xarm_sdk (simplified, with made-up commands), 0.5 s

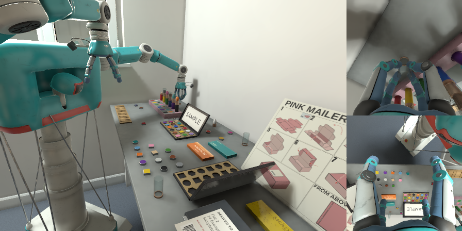R 290 26 306, 0 0 -100, 0 100 0, 126, tips 0 -73 123, 72 0 123, 0 72 123, -72 0 123. L 345 760 79, -1 0 -100, 65 -76 -1, 20, tips 0 16 122, 15 0 123, 0 -18 122, -18 0 122. Base. Camera 775 -503 402, -34 88 -33, 93 37 4
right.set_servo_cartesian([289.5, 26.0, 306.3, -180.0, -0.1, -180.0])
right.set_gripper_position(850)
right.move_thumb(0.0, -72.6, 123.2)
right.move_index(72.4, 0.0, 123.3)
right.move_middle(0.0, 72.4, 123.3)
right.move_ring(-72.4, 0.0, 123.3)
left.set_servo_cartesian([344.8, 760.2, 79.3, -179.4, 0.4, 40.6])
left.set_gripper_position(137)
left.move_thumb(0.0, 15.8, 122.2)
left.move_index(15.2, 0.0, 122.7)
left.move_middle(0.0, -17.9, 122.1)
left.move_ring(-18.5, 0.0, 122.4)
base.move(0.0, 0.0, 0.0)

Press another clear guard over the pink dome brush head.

right.set_servo_cartesian([289.2, 25.9, 306.4, -180.0, -0.1, -180.0])
left.set_servo_cartesian([298.8, 732.6, 177.7, -179.2, 0.2, 62.0])
left.set_gripper_position(35)
left.move_thumb(0.0, -2.6, 111.7)
left.move_index(-9.8, 0.0, 105.7)
left.move_middle(0.0, 8.0, 106.7)
left.move_ring(8.5, 0.0, 106.0)
